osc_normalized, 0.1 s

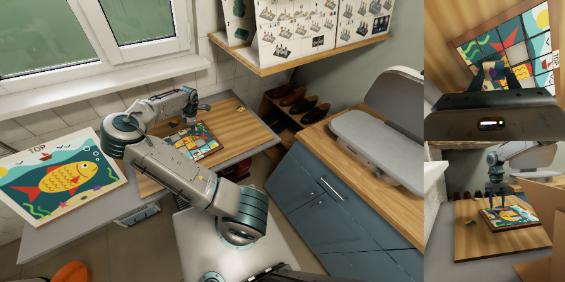R 560 26 908, 0 0 -100, -99 14 0, 47. Camera -6 125 1537, 57 -21 -79, -35 -94 0

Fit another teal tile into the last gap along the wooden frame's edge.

[0.024, 0.147, -0.020, -0.005, 0.001, 0.125, 0.33]
